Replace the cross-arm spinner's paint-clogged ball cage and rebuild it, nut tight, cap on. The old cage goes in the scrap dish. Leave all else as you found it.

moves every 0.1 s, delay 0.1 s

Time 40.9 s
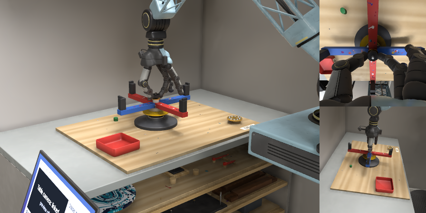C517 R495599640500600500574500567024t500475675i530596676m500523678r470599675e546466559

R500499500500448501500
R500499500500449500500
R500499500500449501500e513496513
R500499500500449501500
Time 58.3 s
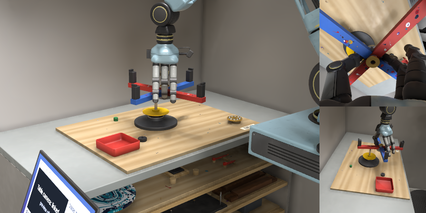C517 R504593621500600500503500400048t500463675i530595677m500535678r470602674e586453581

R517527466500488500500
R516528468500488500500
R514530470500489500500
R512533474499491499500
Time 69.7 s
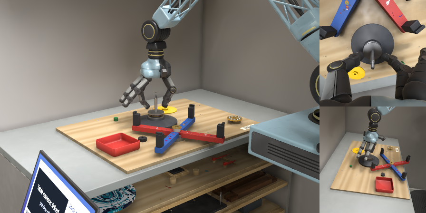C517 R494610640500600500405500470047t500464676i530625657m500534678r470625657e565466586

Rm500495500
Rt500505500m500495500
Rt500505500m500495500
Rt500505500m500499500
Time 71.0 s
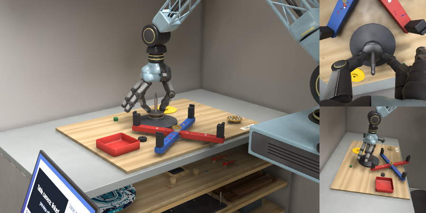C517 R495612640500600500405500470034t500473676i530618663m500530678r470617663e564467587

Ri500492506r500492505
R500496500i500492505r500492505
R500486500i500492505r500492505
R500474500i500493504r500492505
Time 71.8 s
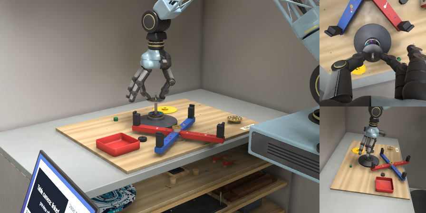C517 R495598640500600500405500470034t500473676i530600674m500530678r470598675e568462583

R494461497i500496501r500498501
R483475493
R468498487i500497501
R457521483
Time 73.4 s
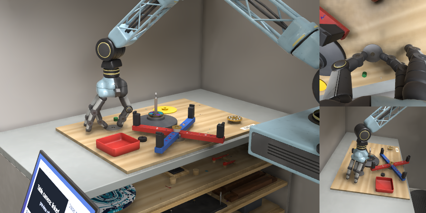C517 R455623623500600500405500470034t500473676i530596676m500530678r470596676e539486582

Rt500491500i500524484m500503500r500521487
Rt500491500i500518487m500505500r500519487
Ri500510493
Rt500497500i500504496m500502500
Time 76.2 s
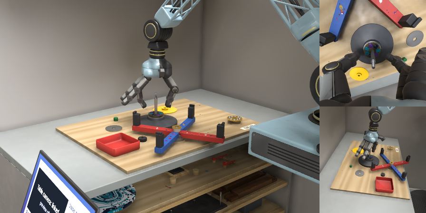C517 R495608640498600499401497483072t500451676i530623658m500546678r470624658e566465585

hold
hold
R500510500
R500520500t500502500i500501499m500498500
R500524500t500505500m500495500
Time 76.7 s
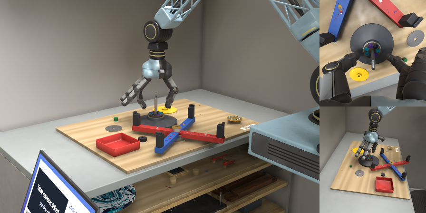C517 R495610640498600499401497483072t500451676i530623658m500546678r470624658e566466585

R500519500
R501510499t500505500i500502498m500495500
Rt500505500m500495500
Rt500505500m500495500
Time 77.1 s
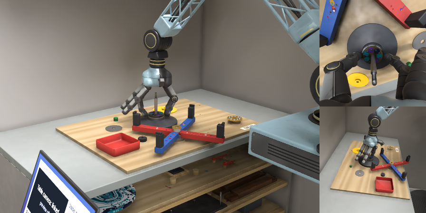C517 R495617640498600499401497483062t500456676i530622659m500541678r470624658e563469588

Rt500505500m500495500
Rt500500501m500495500
Rt500503500i500502498m500495499
Rt500507499i500499501m500489498r500497502
Rt500511497i500495504m500485496r500493506
Ri500492506r500490508
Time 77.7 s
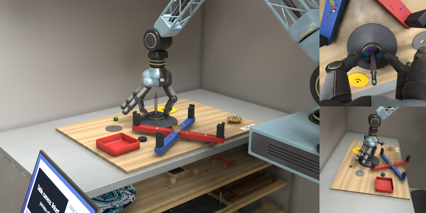C517 R495617640497600499401497483055t500459676i530621661m500537678r470623659e563469588

R500494500t500511498i500491506m500484497r500492506
R500485500i500492506r500494504e502492491
R500473500i500492505r500497502e506487488
R500465499i500492505m500484496
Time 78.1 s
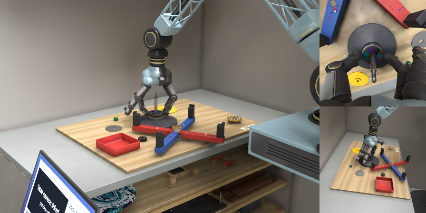C517 R495615640498600499401497483054t500460676i530611668m500537678r470608670e563468587

R501460501
R500459500i500495503
R499459499i500495503r500502498
R498460496
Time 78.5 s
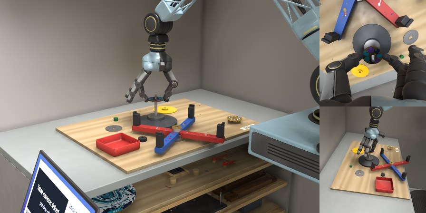C517 R495600640497600500401497483054t500460676i530603672m500537678r470606672e568462582

R493469485500501500500
R484485468500503500500
R477502453500504499500
R474513448500505499500
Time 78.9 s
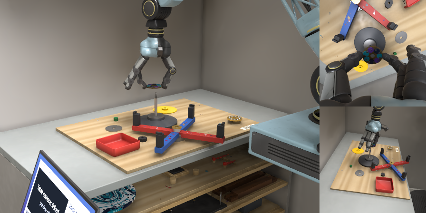C517 R492588634497600500401497485053t500460676i530600675m500537678r470602674e571457575

R475518448500505500500
R476520449500505500500
R475519449500505500500
R474518449500505500500
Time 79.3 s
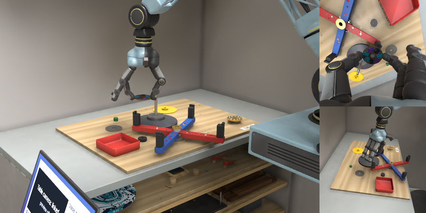C517 R482594614498600500400498492053t500460676i530600675m500537678r470602674e564457567

R475518449500505500500
R475519449500504500500
R476520450499504500500
R477520452499504501500
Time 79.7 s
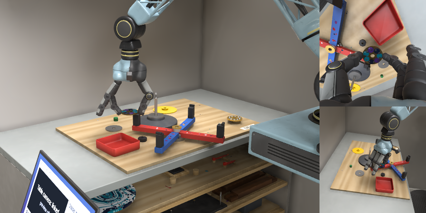C517 R472602593498600501400498499053t500460676i530600675m500537678r470602674e556459560

R482519461500504501500
R489520475
R495516490500501500500
R499508498
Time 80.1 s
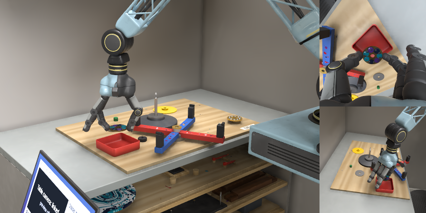C517 R464610577498600501400498503053t500460676i530600675m500537678r470602674e548463554

R500501500
hold
hold
hold
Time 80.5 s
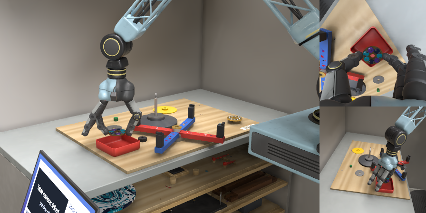C517 R464612577498600501400498504053t500460676i530600675m500537678r470602674e547464554

hold
hold
R500506499
R500513498
R500520497500501500500
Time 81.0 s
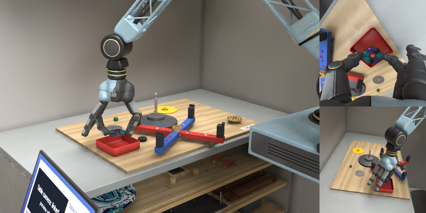C517 R464614577498600500400498504053t500460676i530600675m500537678r470602674e546464554

R500521498
R501518499
R501512500t500508498m500488497r500505497
R500506500t500503499m500496499r500502499
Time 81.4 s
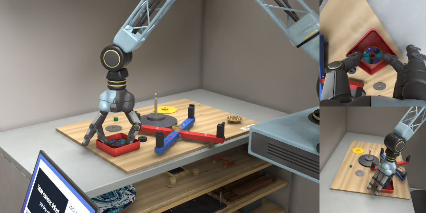C517 R464622576498600500400498505054t500460676i530600675m500537678r470602674e542468555

R500503500t500499500m500501500r500501500
hold
Rt500499500
Rt500498500m500500499r500498501
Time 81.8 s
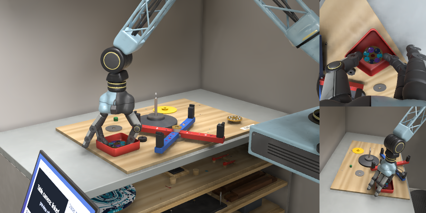C517 R464623576498600500400498505057t500459676i530600675m500539678r470602674e541468556

Rt500496500i500505497m500503500r500503498
Rt500494500m500505500r500503499
Rt500493500i500504498r500502499
Rr500501499
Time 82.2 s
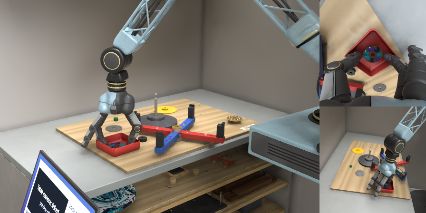C517 R464623576498600500400498505062t500456675i530603673m500542678r470605672e541469556

R500495500t500495501i500506496r500506496
R500485500t500496501i500511492r500512492
R504471503t500499500i500515489r500512492
R511460507500499501500t500502500i500514490r500513490
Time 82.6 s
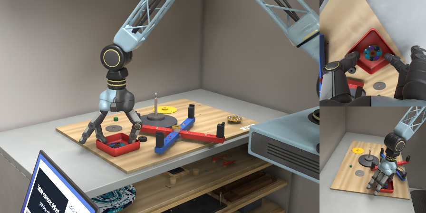C517 R464619576498600501400498505068t500451676i530611667m500543678r470610669e543467555

R523459514t500499500i500510492m500503500r500510492e533474497
R536467521500498500500t500499500r500509492e536475500
R546480527499497499500t500499500i500503498m500503500r500505496e535479506
R550490530499497499500i500504496r500505496
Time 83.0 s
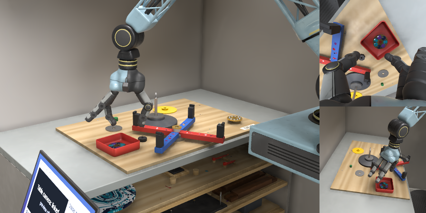C517 R474605582497600501400497502070t500451676i530621660m500545678r470620661e555458554

R551496531500498499500i500503497
R551498530500498499500
R551498531500497500500
R551498532500497500500r500503497
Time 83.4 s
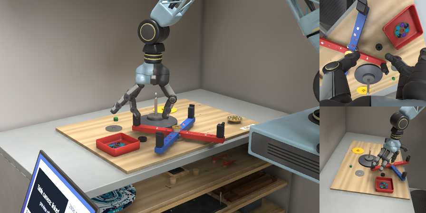C517 R494603594497600500400497499071t500451676i530625657m500546678r470623659e568451558

R551498531500497499500
R551498530500497499500
R551498531500497499500
R552498531
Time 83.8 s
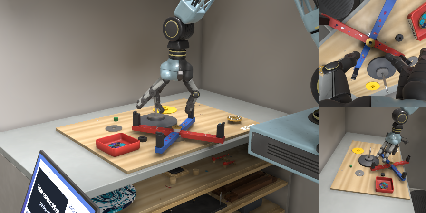C517 R515602607497600500400497494072t500451676i530625657m500546678r470622659e579448562

R551498531500498499500
R550498530500497500500
R551498531500497500500
R551498531501497500500
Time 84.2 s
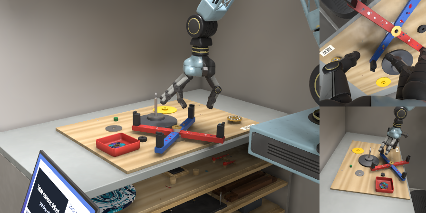C517 R535602619496600499401496490072t500451676i530625657m500546678r470622659e589445565

R551498531501498499500
R550499530500498499500
R551501530500497499500
R551504531
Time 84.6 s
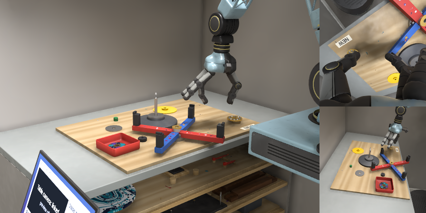C517 R555601631497600499401497487072t500451676i530625657m500546678r470622659e598444568

R547512529501498499500
R541523525500498500500
R529530518500498500500
R516528509
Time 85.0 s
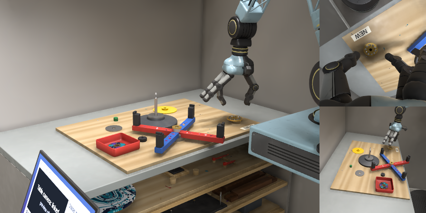C517 R573607642497600499401496483072t500451676i530625657m500546678r470622659e604446576

R504519502
R500509500501500499500
hold
R500500500
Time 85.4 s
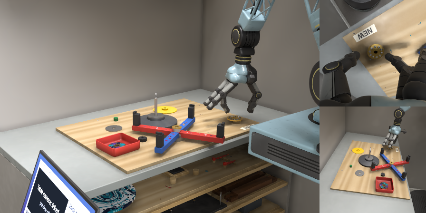C517 R576614644497600499402497483072t500451676i530625657m500546678r470622659e604450583

hold
hold
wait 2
R496505501
R492510501
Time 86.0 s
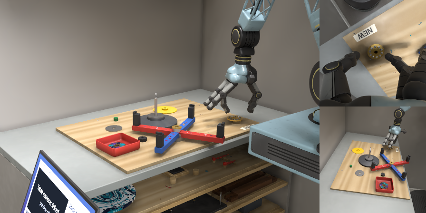C517 R575614644497600500402497483072t500451676i530625657m500546678r470622659e604450583

R491517502
R493519502t500502500m500498500r500502498
R497517501t500505500m500495500
R499511500
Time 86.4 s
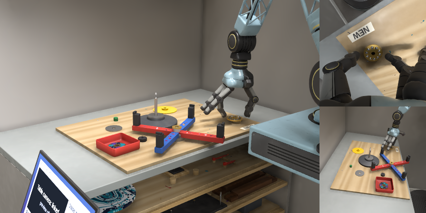C517 R572620644498600499402497483071t500451676i530625657m500546678r470622659e601453588

R500505499t500505500m500495500r500503497
Rt500505500m500495500
Rt500505500m500495500
Rt500505500m500495500
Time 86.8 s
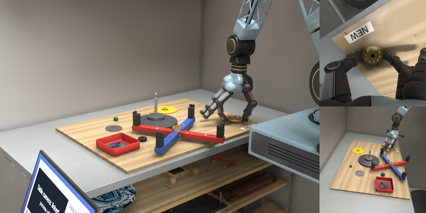C517 R572623644497600500402497483060t500457676i530625657m500540678r470621660e600455590

Rt500501500m500499500
Rt500503499i500498502m500494499r500503497
Rt500507498i500493506m500488497r500499500
Rt500510498m500484496r500495504
Ri500492506r500493505
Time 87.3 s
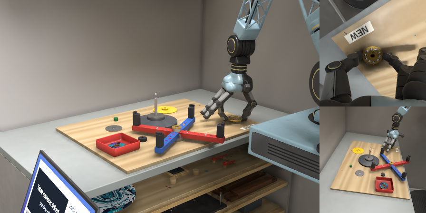C517 R572623644497600500402497483054t500460676i530621660m500537678r470618663e600455590

R500495500t500511498i500492506m500485497r500495504
R500486500i500492506r500497502e500493488
R496473499i500492505r500499500
R489461499t500510498i500492505r500499501
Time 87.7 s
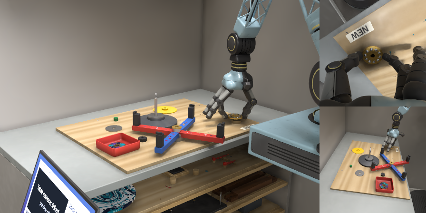C517 R572619645497600500402497483054t500460676i530612667m500537678r470609669e600454588

R478456499500499500500i500492505r500496502
R467458499500498500500i500492505r500494503
R457466498i500492505r500496502
R451474497499498500500i500494503r500495503
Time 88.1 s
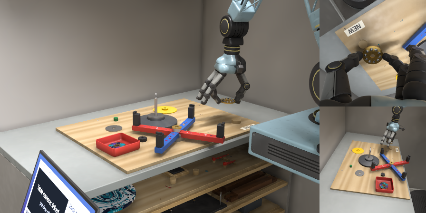C517 R562603644497600500402497481054t500460676i530602673m500537678r470604672e600448577

R448480497499497500500r500494503
R446484498500497500500
R445485498500497500500i500497501r500497501
R445485497500497500500r500498501
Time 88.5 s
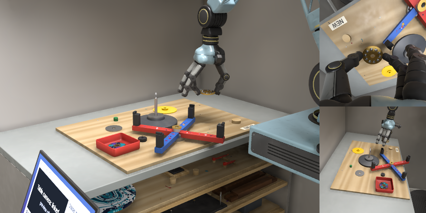C517 R541595643498600500402498478054t500460676i530597675m500537678r470598675e594448574

R446485497r500497501
R446485497500497501500
R446485498500497501500
R446486498500497501500
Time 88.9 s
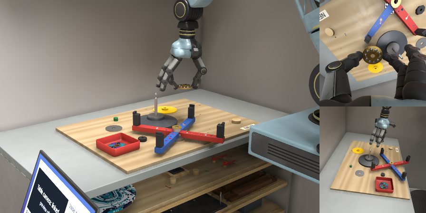C517 R520589642498600499403498474054t500460676i530595676m500537678r470595676e586450575

R447488498500498500500
R448494497500498500500
R458502498500498501500
R475511499
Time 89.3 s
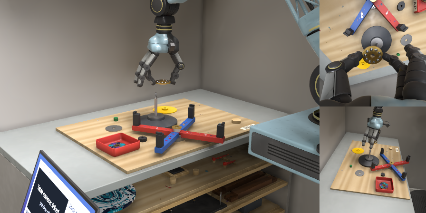C517 R499586641498600499404498471054t500460676i530595676m500537678r470594676e577455577

R491512500
R499507500
hold
hold
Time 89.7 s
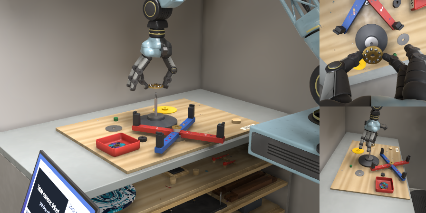C517 R494589640497600499404497471054t500460676i530595676m500537678r470594676e572458580

hold
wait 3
R501506500
R501512500
R500517500
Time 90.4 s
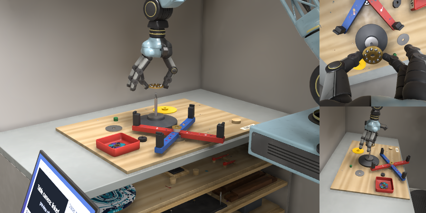C517 R494590640497600499404497471054t500460676i530595676m500537678r470594676e572458580

R500517501
R500518500
R501518500
R500515500
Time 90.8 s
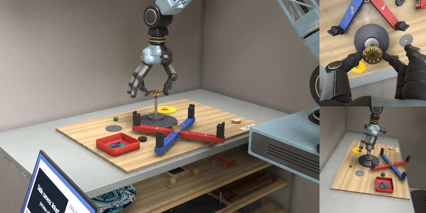C517 R495597640497600499404497471054t500460676i530595676m500537678r470594676e570461582

R500510500
R500504500
hold
hold
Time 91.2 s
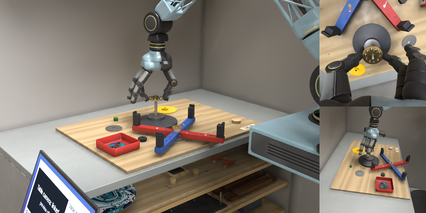C517 R495602640497600499405497470054t500460676i530595676m500537678r470594676e569463584

R500509500
R500520500
R501529500
R500530500e487512507
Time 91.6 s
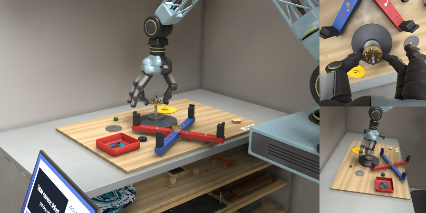C517 R495607640497600499405497470054t500460676i530595676m500537678r470594676e568464585

R501526500
R500521500t500508499m500488498
R500512500t500503500m500496500
Rt500499500m500501500
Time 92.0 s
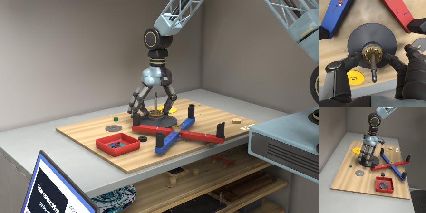C517 R495617641497600499404497471054t500460676i530595676m500537678r470594676e563469588

R500500500
Rt500499500
Rt500499500m500500499
Rt500497500m500503500
R500500499t500495500m500504500
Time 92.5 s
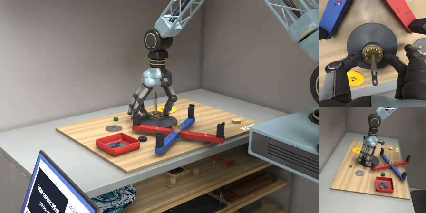C517 R495617641497600499405497470058t500458676i530595676m500539678r470594676e563469588

Ri500502499r500502499
Rt500498500i500515492r500515492
R500494500t500498500i500520489m500503500r500520489
R500485500t500498500i500520488r500520488
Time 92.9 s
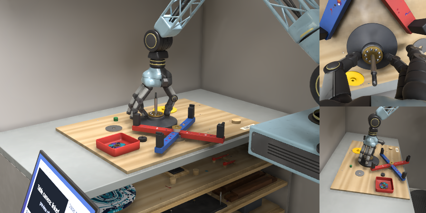C517 R495617640497600499405497470065t500455676i530603672m500543678r470602673e563469588

R500469500i500515489r500516489
R500455500i500510492r500511491
R498445499
R493442497500500499500i500505496
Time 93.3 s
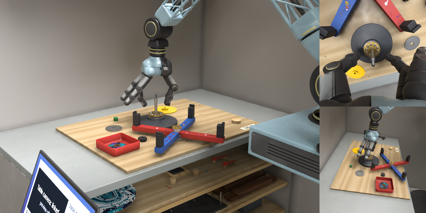C517 R494604640497600499405497470068t500453676i530620661m500545678r470622659e567464585

R481454492t500504500i500503497m500497500r500502498
R465476485t500507500m500493500
R454503481500500498500t500505500m500490500
R451522480t500505500m500495500
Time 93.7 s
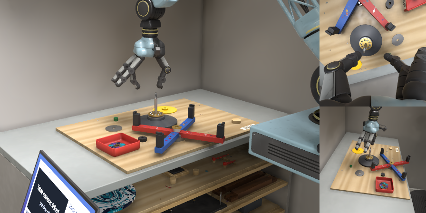C517 R485589636498600500404498470061t500457676i530622660m500541678r470624657e569460578

R453533481t500505500m500495500
R455536482t500505500
R456537482501499500500t500503499i500503497m500495499r500499501
R458537482501499499500t500501500i500504497m500499500r500501500
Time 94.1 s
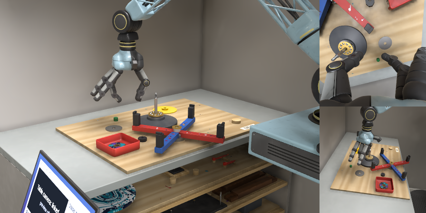C517 R467601629500600499404499470050t500462676i530621660m500535678r470625657e554470579

R467534486t500502500m500497500r500500501
R480528492t500501500m500501500r500499500
R492519498m500501500r500499500
Rr500501499
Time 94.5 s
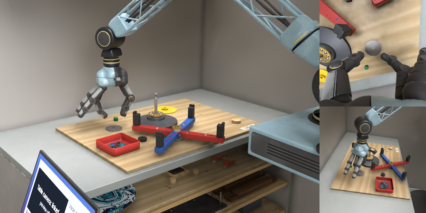C517 R455614624501600500405501470047t500463676i530624657m500533678r470623658e542481580

hold
hold
R501500500
hold
hold
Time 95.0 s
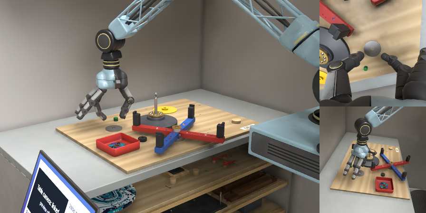C517 R455615624500600500405501470048t500463676i530625657m500534678r470625657e541482580

hold
R501509499
R502519499
R502523499
R501518500t500501500m500499500
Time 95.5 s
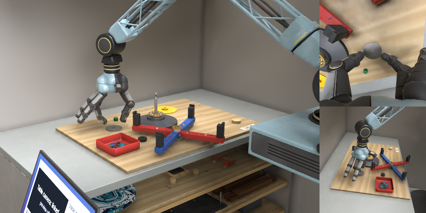C517 R455620623500600500405501470048t500463676i530625657m500534678r470625657e540483581

R501510500t500505500m500496500
hold
R500501500m500496500
Rt500504500m500496500
